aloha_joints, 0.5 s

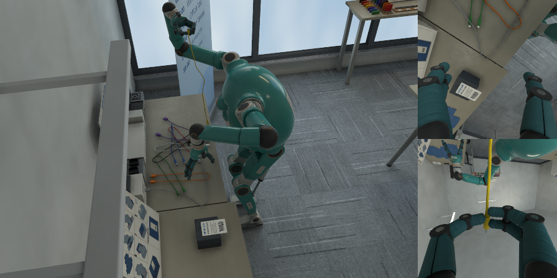R joints 96 56 5 96 145 -87 -100, 302 -131 1401, -37 91 -19, -93 -37 1, 3, tips 0 -12 130, 12 9 130, -12 9 131. L joints 83 122 -60 126 -68 82 -122, 331 422 995, 1 1 -100, -86 -51 -1, 126, tips 0 75 145, 12 -74 147, -12 -74 147. Torso joints 430. Base. Camera 378 1618 2312, -6 -72 -69, -99 13 -5
[1.454, 2.128, -1.046, 2.199, -1.191, 1.434, -2.122, 1.00, 0.000, 0.075, 0.145, 0.012, -0.074, 0.147, -0.012, -0.074, 0.147, 1.683, 0.978, 0.083, 1.679, 2.534, -1.518, -1.751, 0.03, 0.000, -0.012, 0.130, 0.012, 0.009, 0.130, -0.012, 0.009, 0.131, 0.430, 0.000, 0.000, 0.000]

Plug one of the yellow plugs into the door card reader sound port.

[1.451, 2.124, -1.048, 2.202, -1.195, 1.432, -2.117, 1.00, 0.000, 0.075, 0.145, 0.012, -0.074, 0.147, -0.012, -0.074, 0.147, 1.484, 1.051, 0.226, 1.794, 2.563, -1.525, -1.741, 0.00, 0.000, -0.004, 0.125, 0.012, 0.003, 0.127, -0.012, 0.001, 0.127, 0.431, 0.000, 0.000, 0.000]
